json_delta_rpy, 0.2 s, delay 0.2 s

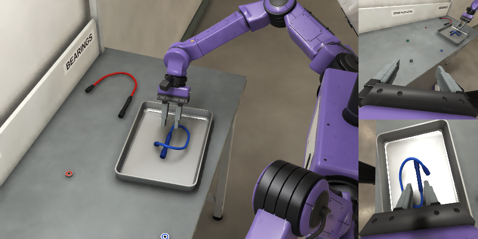R 534 -215 919, -3 50 -87, 100 6 0, 30. L 355 498 1067, 63 -57 -53, -69 -72 -4, 94. Base. Camera 228 862 1985, 18 -71 -68, -96 -27 2

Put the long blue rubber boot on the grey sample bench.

{"right": {"position": {"x": 0.0, "y": 3.5, "z": -12.9}}}
